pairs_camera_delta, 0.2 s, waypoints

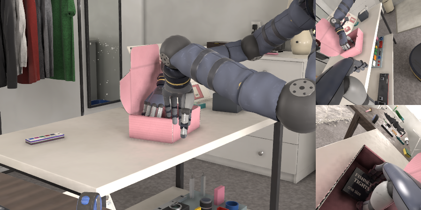R 13 73 1526, 0 98 20, -44 18 -88, 64, tips 16 6 125, 21 86 125, 4 86 125, -13 86 122, -28 83 109. L 66 54 1121, 0 98 21, -10 21 -97, 96, tips 15 12 123, 21 -106 124, 4 -106 126, -13 -106 122, -28 -104 102. Base. Camera 413, 0 -98 -21

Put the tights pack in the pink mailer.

R: position x=+0 y=+9 z=+2 rotation rx=+0.1 ry=+0.0 rz=+0.2 grip=+4 thumb thumb_x=-1 thumb_y=-3 thumb_z=+0 index index_x=+0 index_y=+2 index_z=+0 middle middle_x=+0 middle_y=+2 middle_z=+0 ring ring_x=+0 ring_y=+3 ring_z=+0 little little_x=+0 little_y=+3 little_z=+0 | L: thumb thumb_x=+0 thumb_y=+0 thumb_z=+1 index index_x=+0 index_y=+0 index_z=+0 middle middle_x=+0 middle_y=+0 middle_z=+0 ring ring_x=+0 ring_y=+0 ring_z=+0 little little_x=+0 little_y=+0 little_z=+1 | base forward=+0 left=+0 turn_left=+0.1
